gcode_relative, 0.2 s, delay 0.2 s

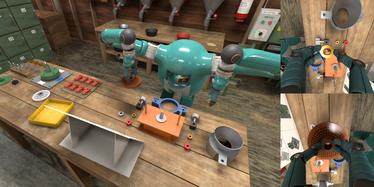R 428 -219 242, 0 -1 -100, -100 -1 0, 29, tips 0 -22 145, 12 23 146, -12 24 147. L 428 221 244, 0 0 -100, 100 0 0, 30, tips 0 25 145, 12 -23 147, -12 -22 146. Base. Camera 1029 138 726, -68 -33 -66, -44 90 -1

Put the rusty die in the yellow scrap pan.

T1 G91 G1 X0.0 Y0.0 Z0.0 A0.0 B0.0 C0.0 S14.0
T2 G91 G1 X0.0 Y0.0 Z0.0 A0.0 B0.0 C0.0 S15.5
M100 (base) -3.6 -21.0 0.9
